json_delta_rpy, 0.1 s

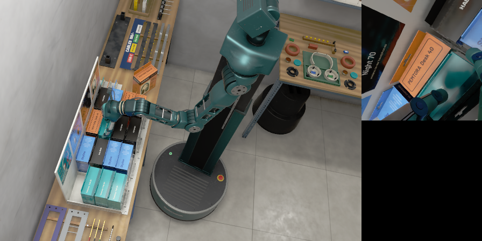R 306 -482 183, 16 -51 -85, -25 81 -53, 116, tips 0 35 135, 70 41 153, -71 41 153. Base. Camera 990 1 1594, -52 -9 -85, -41 90 15

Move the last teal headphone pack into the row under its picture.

{"arm": {"position": {"x": 1.4, "y": 0.4, "z": 0.0}, "grip": 0.80, "index": {"index_x": 1.0, "index_y": 0.6, "index_z": -0.4}}}
